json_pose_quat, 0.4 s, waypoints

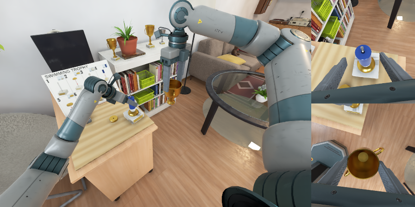R 543 -274 336, 0 1 -100, 41 -91 -1, 80. L 716 -86 155, 37 -50 -78, -80 -60 0, 90. Camera 135 -33 635, 70 -27 -66, -36 -93 0
{"right": {"position": [0.543, -0.274, 0.336], "rotation": [0.003, -0.978, -0.208, 0.001], "gripper": 0.080}, "left": {"position": [0.716, -0.086, 0.155], "rotation": [0.147, 0.844, -0.425, 0.294], "gripper": 0.090}}

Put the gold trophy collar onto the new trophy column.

{"right": {"rotation": [0.002, -0.978, -0.208, 0.001], "gripper": 0.070}, "left": {"position": [0.722, 0.053, 0.063], "rotation": [0.129, 0.872, -0.345, 0.324]}}
